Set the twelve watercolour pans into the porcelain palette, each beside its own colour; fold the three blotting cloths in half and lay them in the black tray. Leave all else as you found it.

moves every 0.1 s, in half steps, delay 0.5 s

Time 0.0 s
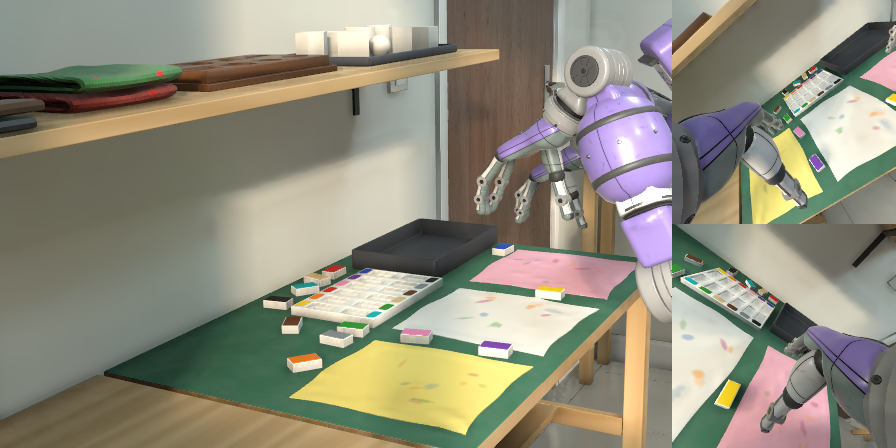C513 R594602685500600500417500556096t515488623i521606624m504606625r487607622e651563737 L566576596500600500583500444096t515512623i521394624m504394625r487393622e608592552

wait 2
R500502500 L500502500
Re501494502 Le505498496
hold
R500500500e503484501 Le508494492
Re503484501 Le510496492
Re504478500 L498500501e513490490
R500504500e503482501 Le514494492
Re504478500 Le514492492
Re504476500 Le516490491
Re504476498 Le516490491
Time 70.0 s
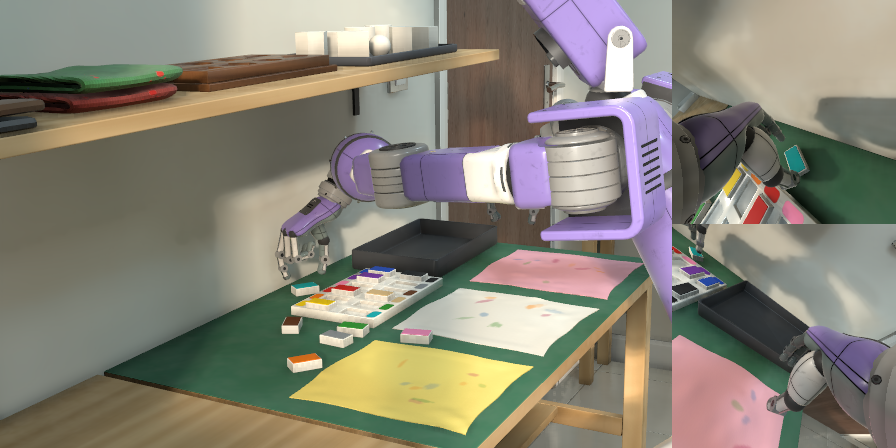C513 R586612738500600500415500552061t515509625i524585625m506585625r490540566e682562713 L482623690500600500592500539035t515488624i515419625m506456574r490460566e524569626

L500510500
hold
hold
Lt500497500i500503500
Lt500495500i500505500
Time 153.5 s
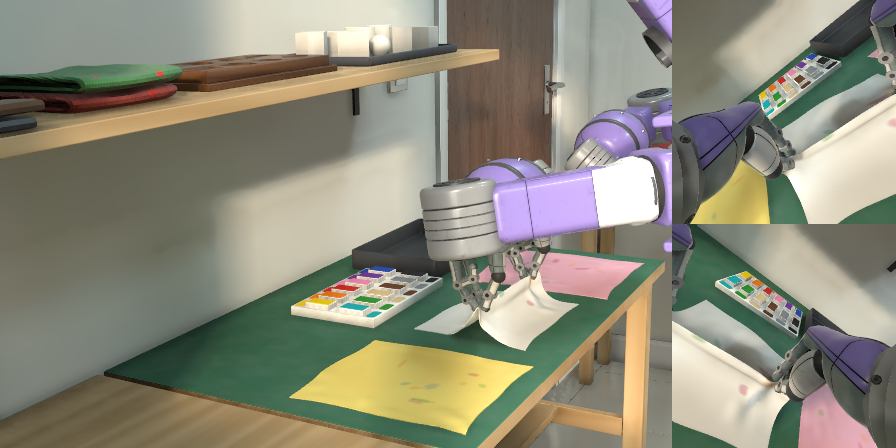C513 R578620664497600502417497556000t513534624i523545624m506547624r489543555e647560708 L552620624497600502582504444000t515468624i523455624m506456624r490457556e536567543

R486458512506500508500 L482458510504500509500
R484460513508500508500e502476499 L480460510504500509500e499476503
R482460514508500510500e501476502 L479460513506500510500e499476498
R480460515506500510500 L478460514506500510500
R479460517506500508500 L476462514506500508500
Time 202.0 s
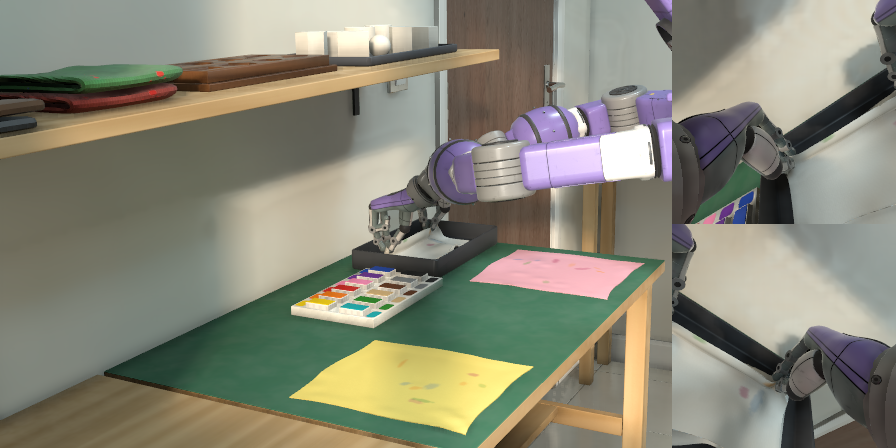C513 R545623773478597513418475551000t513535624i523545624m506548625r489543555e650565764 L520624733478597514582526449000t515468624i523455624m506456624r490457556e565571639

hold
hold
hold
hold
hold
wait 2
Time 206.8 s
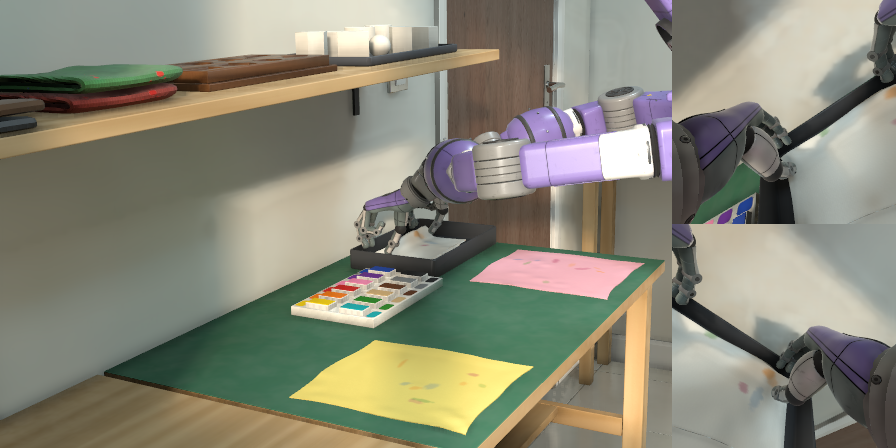C513 R544622774480597513418476551030t515525624i524569626m506572625r490540566e648564763 L519622733479597512583524449031t515475624i523431626m506427626r490460566e565569641

R506486493 L508486494
hold
hold
hold
hold
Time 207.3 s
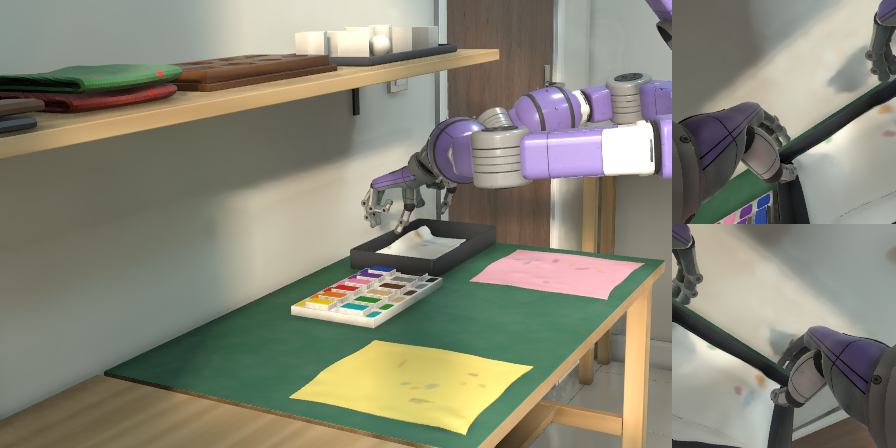C513 R549612772481598511417478552037t515521624i524573626m506573625r490540566e652558766 L523612731482598512583522449038t515479624i523427626m506427626r490460566e564565637

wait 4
B498499500
B490496502
B478491504
B472489504
B477491503
hold
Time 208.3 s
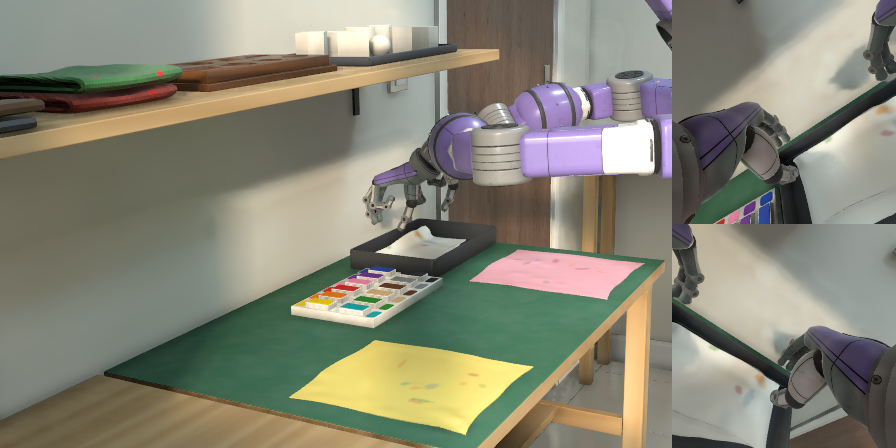C513 R549611771482598511417479552040t515519624i524574626m506574625r490540566e652557766 L524611730482598511583521449040t515481624i524426626m506425626r490460566e564564637

hold
hold
hold
hold
hold
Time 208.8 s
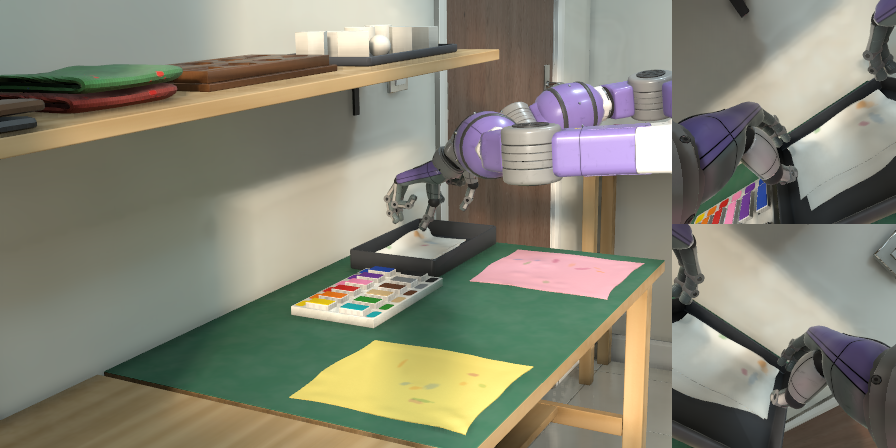C513 R559610768482598511416479551040t515519624i524574626m506574625r490540566e661557764 L535610726482598511584521450040t515481624i524426626m506425626r490460566e574564634

hold
hold
hold
R519500488 L517500489i500499500
R538498476499500498500t500499500i500501500m500501500 L538498476499500498500t500501500
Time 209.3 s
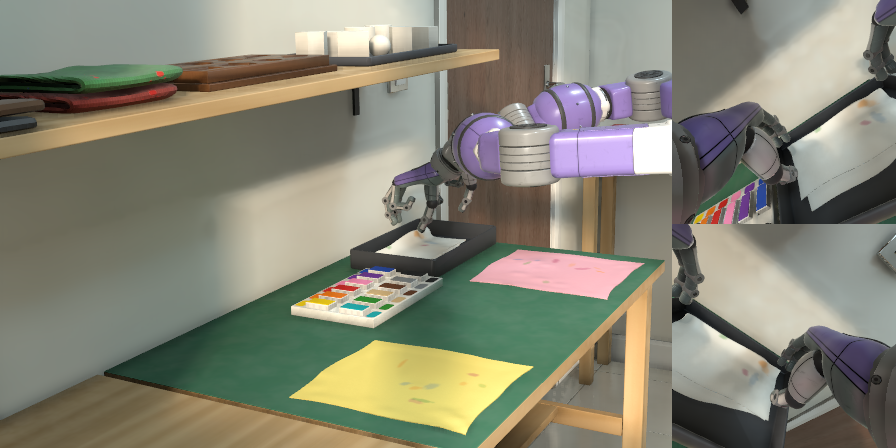C513 R558610768482598511416479551040t515519624i524574626m506574625r490540566e661557764 L533610726482598510584521450040t515481624i524426626m506425626r490460566e574564634

R561496464498502496500 L558498463498502496500
R574496454496502495500t500498500m500501500 L572496455498502494500i500499500m500499500e492490456
R581498451495502493500m500501500 L579498450495502493500
R581498449495502493500i500501500m500501500 L581498451495502493500t501501500i500499500m500498500
R583500448497502493500 L583502448495502493500
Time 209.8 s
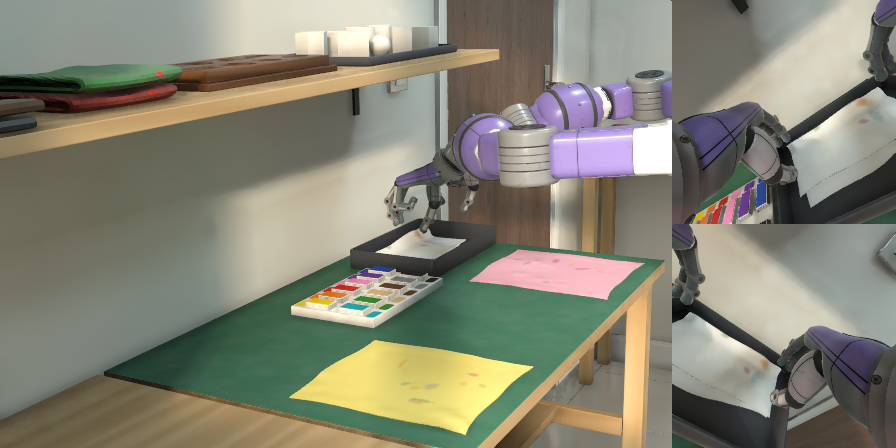C513 R560611766482598511416479551040t515519624i524574626m506574625r490540566e662557764 L535611725482598510584521450040t515481624i524426626m506425626r490460566e574564633

R581504449497502493500 L579506450494502492500
R580510447494500492500e535494511 L578510448494500492500e499500466
R578514448494500492500e530494509 L576514449494500492500e500496474
R578516448494500492500 L578516448494500492500e500502474
R579516446494500492500 L577516446494500492500e502506478
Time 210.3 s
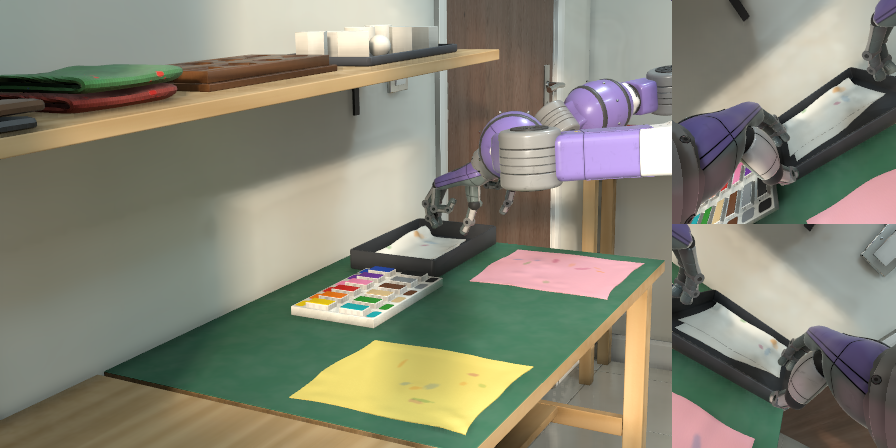C513 R580610754486599508417484553043t514518624i524576626m506576625r490540566e674555770 L554610713486599509584516448043t515482624i524424626m506424626r490460566e572563621

R577516446496500491500 L576516449494500492500e501506482
R574516450496500491500 L573518450494500492500e501506487
R561514460496500491500 L561516460495500493500
R544510471 L543510469496500495500
R524508484498500496500 L522506485
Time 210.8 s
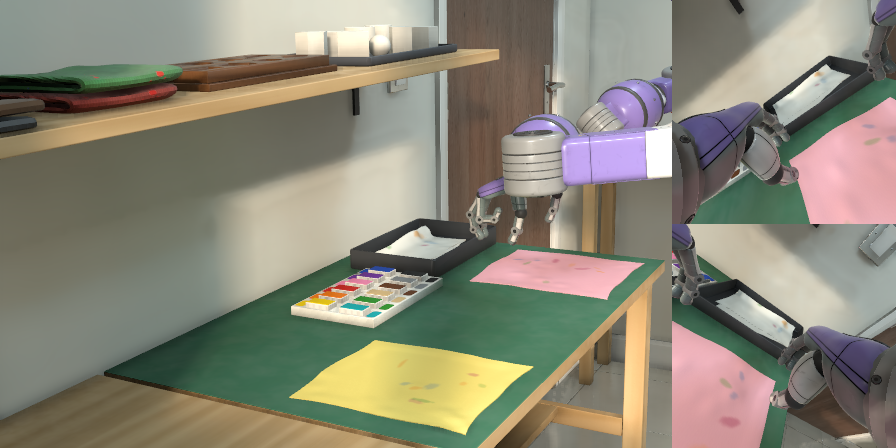C513 R600613741492600505416490553044t514518624i524576626m506576625r490540566e683555773 L575613700492600505584509447044t515482624i524424626m506423626r490460566e572563613

R507506495 L507506495
R500504500
R500504500 L500504500
hold
hold
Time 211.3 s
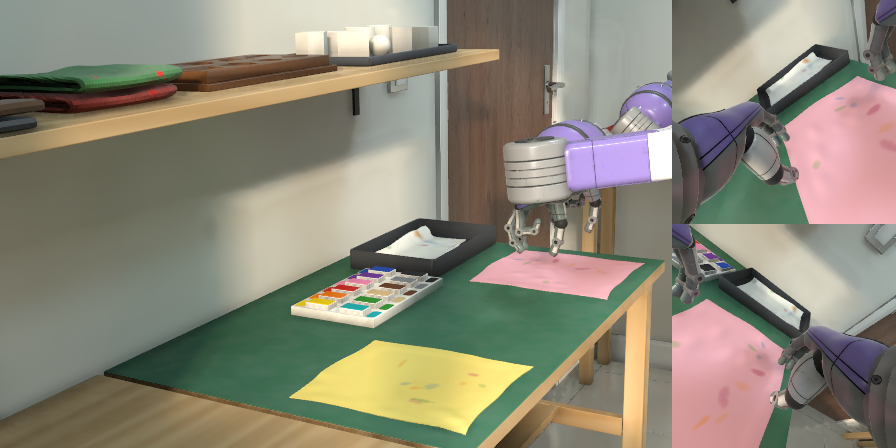C513 R616616730497600502416496553044t514518624i524576626m506576625r490540566e686556774 L590616689497600502584504447044t515482624i524424626m506423626r490460566e572565610

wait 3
R500516504499498498500 L503516503499498498500
R500534506 L507534506499496498500
R500548506498498501500 L506548504
R501548502 L503550501
R501540502 L500540500e503516501
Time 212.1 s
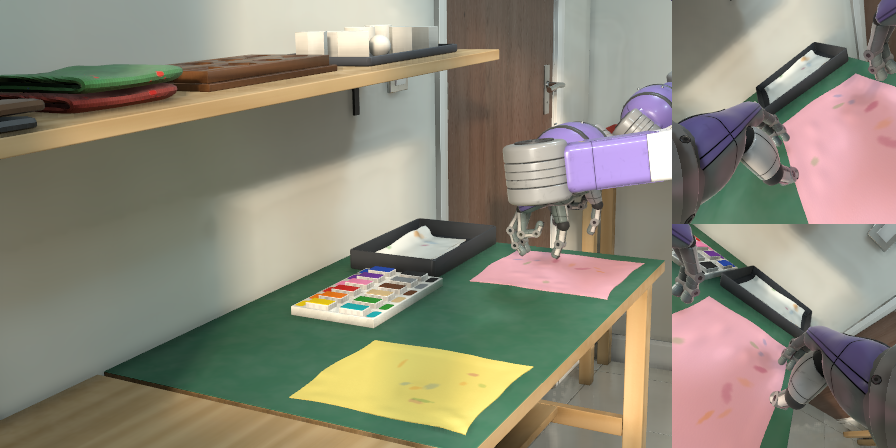C513 R616617730498600502416497554044t514518624i524576626m506576625r490540566e686556774 L590617689498600502584503447044t515482624i524424626m506423626r490460566e572566610

R500530500 L500528500
R500520500 L500518500
R500512500 L500514500
R500506500 L500508500
R500504500 L500504500
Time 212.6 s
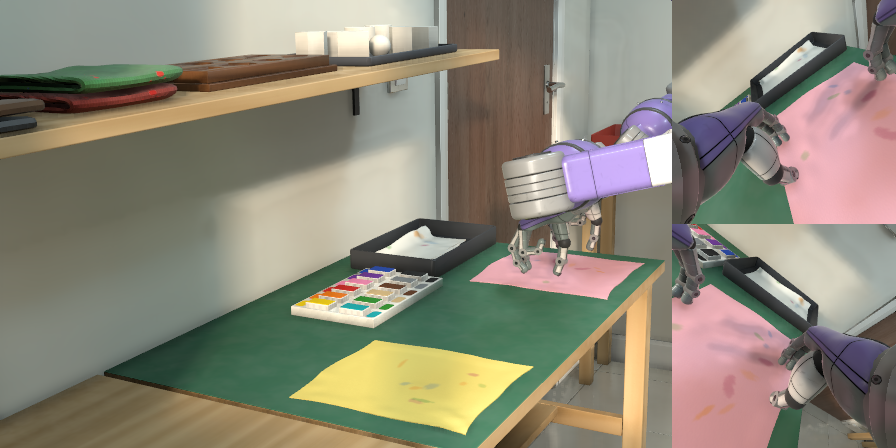C513 R616626731498600501415498552044t514518624i524576626m506576625r490540566e687561774 L591626689499600501585502448044t515482624i524424626m506423626r490460566e573571611

R500504500 L500502500
L500502500
Rt501500500
Lt500501500
Lm500501499
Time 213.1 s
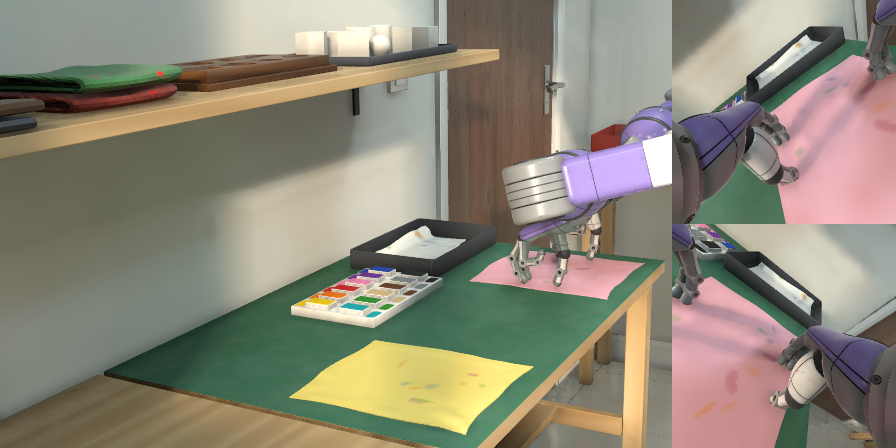C513 R616630731498600501415498552044t514518624i524576626m506576625r490540566e687564774 L591630690498600501585502448044t515482624i524424626m506423626r490460566e573573612

hold
Rt501499500
Lt499501500
Rt501502500i500496500m500497500 Lt500498500i500503500m500502500
Rt501505500i500494500m500495500 Lt500495500i500506500m500504500
Rm500495500
R500502500i500494500m500495500 Li500506500m500504500
Rt500505500i500494500m500495500 Lt500495500i500506500m500504501
Ri500494500m500495500 Lt500495500i500506500m500504501
Rt501506500i500494500m500495500 Li500506500m500505500
R498502501502500499500t501506500i500494500m500495500 Lt500494500i500506500m500506500
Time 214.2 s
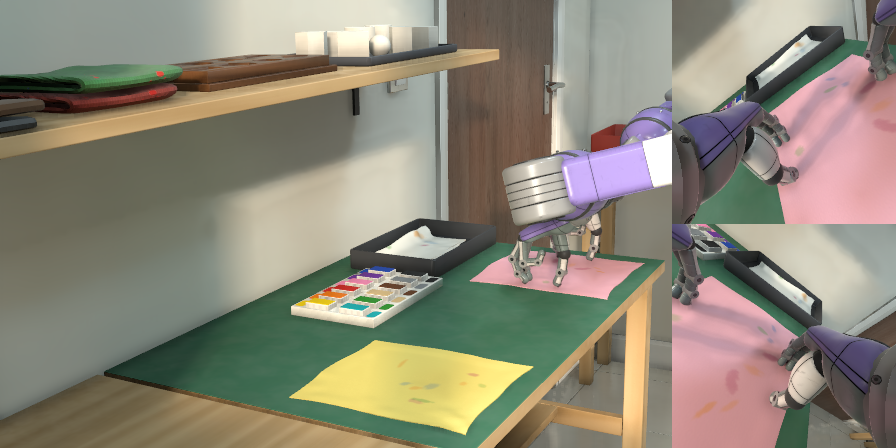C513 R616630731498600501415498552040t515518624i524573626m506574625r490540566e687564774 L591630690499600501585502448040t515482624i524427626m506426625r490460566e573573612

Rt501502500i500494500m500495500 Lt500493500i500506500m500506500
Ri500494500m500495500 Li500506500m500505500
Ri500494500m500495500 Lt500497499i500506499m500506499
Ri499493500m500495500 Li500506500m500506500
Ri499493500m500494500 Li500506500m500505500
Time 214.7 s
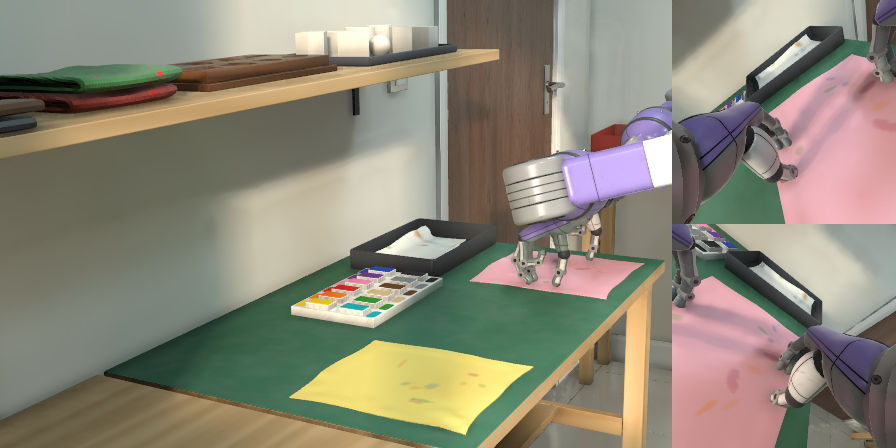C513 R617630731498600501415498552031t514520625i524564626m506566625r490540566e687564774 L591630689499600501585502448030t515479625i524436626m506432626r490460566e573573612

Ri500493499m500494500 Li500505500m500505500
Ri500493499m500494500 Li500507499m500506500
Rm500494500
Rm500494499 Lm500505500
Rt501513498i499497499m499496498 Lm500506499
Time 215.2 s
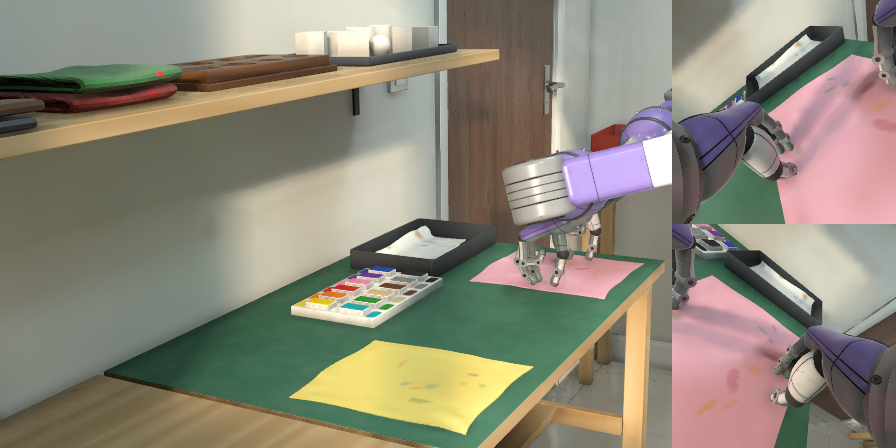C513 R616630731499600501415498552022t515520625i524555626m506558626r490540566e686564774 L591630690499600501585502448019t515477625i524445625m506441625r490460566e573573612

Rt503530491i496490495m499490493r500501498 Lt500497500m500504499
Rt505545482i494484491m498484489r500500497 Lt501481496i497506498m499508496r500500499
Rt505539480i494484490m497483489r500500497 Lt503465487i495514493m498514491r500500497
Rt500498503i502503501m500504504r500500502 Lt506456478i493519489m498519487
Rt500498503m501505505r500500503 Lt505465482i494518490m498515490r500500497
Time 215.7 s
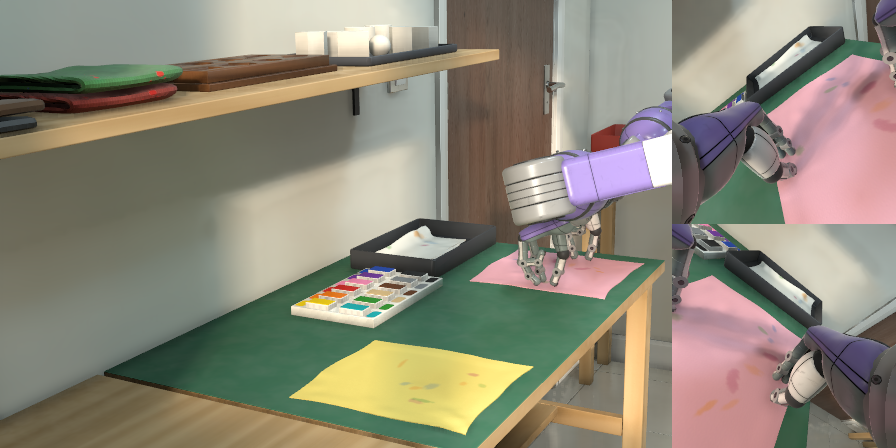C513 R616630731498600501415498552013t515520625i523546624m507550626r490540566e686564774 L591630690498600501585502448011t515476624i524453625m506448626r490460566e573573612

R500500500t500500503i501506502m501509504 Lt500505503i502498501m501496504r500500503
Rt499505501i500501501m500503502 Lt500502503r500500503
Ri500499500m500500501 Lt500499502i501494501m501492503
R500500500t500506500m500498500 Lt500495501
Rt500507499 Li500501500m500499501
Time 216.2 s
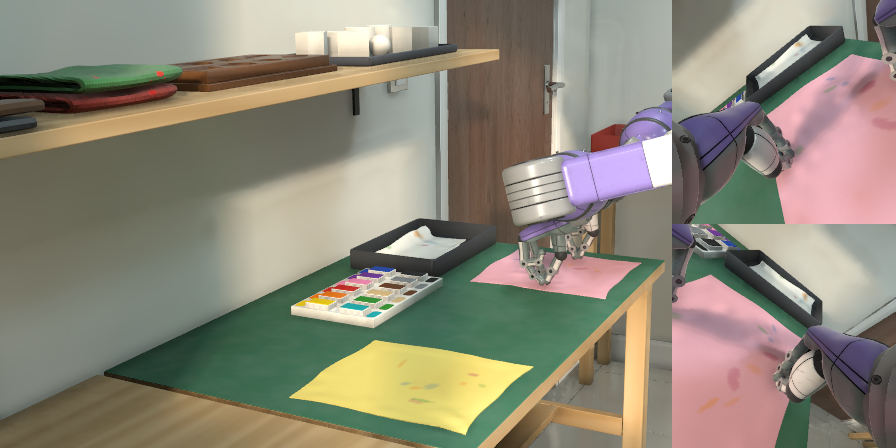C513 R616630731498600501415498552000t515538622i523545624m505541621r490540563e686564774 L591631690498600501585502448000t515462621i522456624m506458621r490460564e573574612

Rt500508499 Lt500495500
Lt500493500m500503500
Rt501518493i497492497m499491496r500500499 Lt500493499
Rt504534483i494484493m497484490r500500497 Lt500492499
R498498501t506544472i491479488m496479485 L497500499t501484494i497507497m499507496r500500499
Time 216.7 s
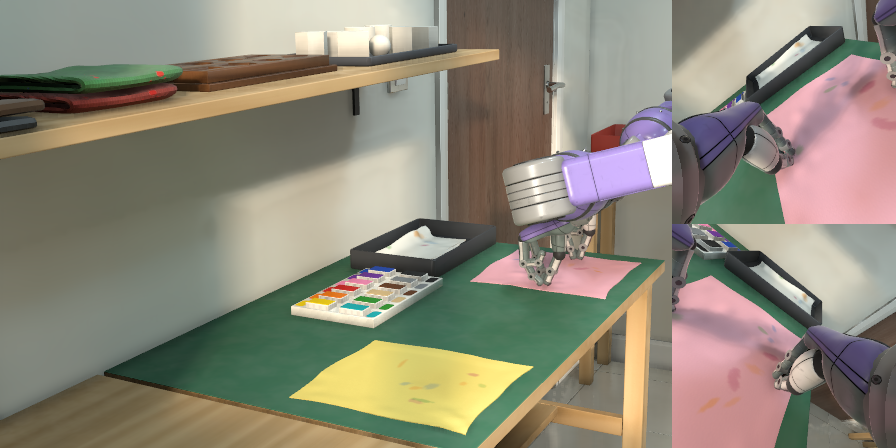C513 R616630731498600501415498552000t515539625i524548625m506547626r490540566e686564774 L591630690498600501585502448000t515463624i523452625m506451625r490460566e573574612

R496494502t505542474r500500497 L497494499t503473488i495512495m498512493r500500498
R497494503t504530483i496489495m498491493r500500499 Lt501484493i498503499m499503497
R499496503t500495499i501512502m501519502r500500501 L500494500t500512500i503483503m501481502r500499500
Rt500466501i502536502m503541502r500500503 Lt500533501i503464502m502461501r500500502
Rt500463502i501536500m502542501r500500503 Lt500540500i500461500m501465501
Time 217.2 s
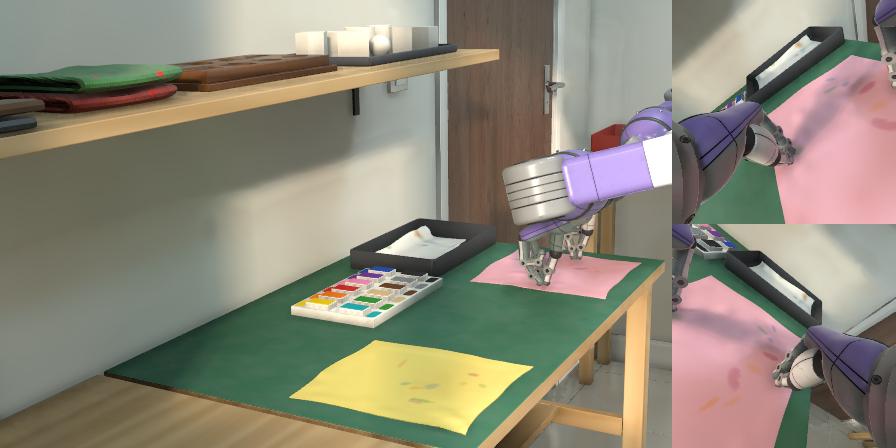C513 R616630731498600501415498552000t516542625i524547625m507546626r490540565e686564774 L591630690498600501585502448000t515460626i525452625m507452626r490460566e573573612

Rt499464501i500526500m499528500 Lt500530499m499477498
Ri498515498m498512499 Li498487497m498489498
hold
hold
hold
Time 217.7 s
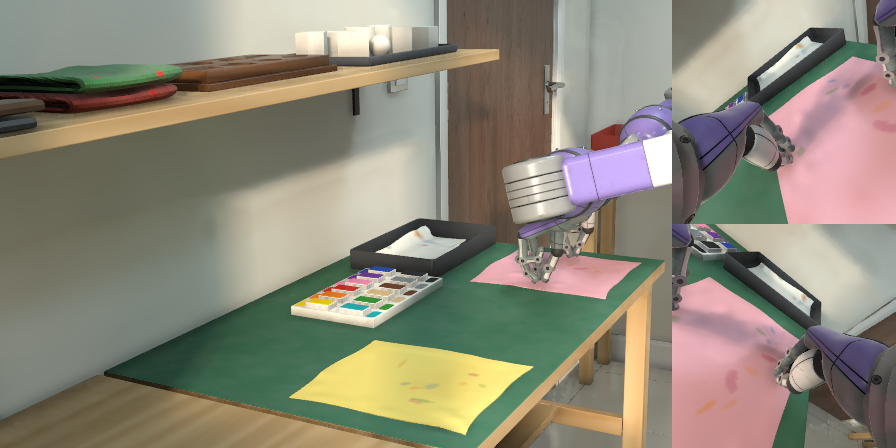C513 R616629731498600501415498552005t516540624i525558627m507561626r490540564e686563774 L591629689498600501585502448014t515466625i526438628m507436627r490459565e573573611

hold
hold
hold
hold
hold
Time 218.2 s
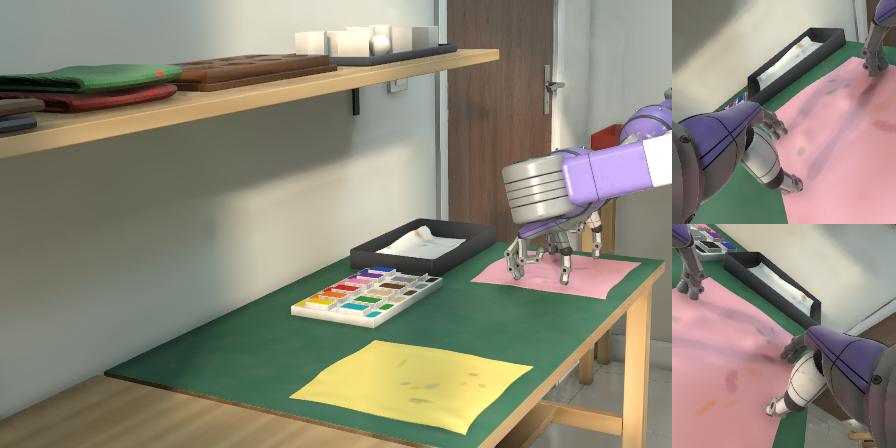C513 R616629731498600501415498552072t515504625i524590625m506590626r490540566e686563774 L591629689498600501585502448071t515496624i524410625m506410625r490460566e573573611

R500502500 L500504500
R500506500 L500506500
R500508500 L500508500
R500508500 L498506501
L500506500
R500504500
Rt501500500
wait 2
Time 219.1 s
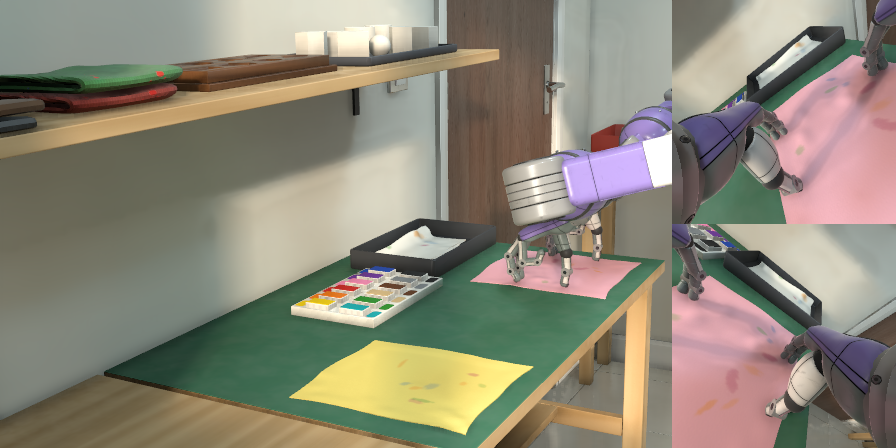C513 R616630731498600502415498552072t515503625i524590625m506590626r490540566e686564774 L591630689498600501585502448071t515496624i524410625m506410625r490460566e573573611

Rm500500499 L500504500t500500501
Rt501502500i500497500m500497500 Lt500495501i499503500m500503500
Rt501505500i500495500m500495500 Lt500493500i499505500m500505500
Ri500495500m500495500 Lt500496500
R500504500i500495500m500495500 Lt500496500i500505500m500505500
Rt501506500i500495500m500495500 Lt500495500i500505500m500505500
Ri500495500m500495500 Li500505500m500505500
Ri500495500m500495500 Li500505500m500505500
Rt501506500i500495500m500495500 Lt500494500i500505500m500505500
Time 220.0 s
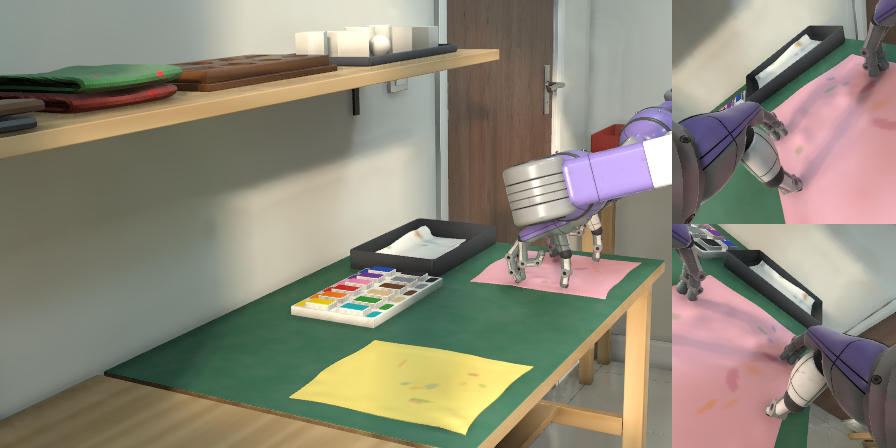C513 R616630731499600501415498552068t514504624i524587625m506587625r490540566e686564774 L591630689499600501585502448067t515495624i523414625m506413625r490460566e573574611

Rt501502500i500495500m500495500 Li500505500m500505500
Ri500495500m500495500 Lt500494500i500505500m500505500
Ri500495500m500495500 Lt500499500i500505500m500505500
Ri500495500m500495500 Li500505500m500505500
Ri500495500m500494500 Li500505500m500505500
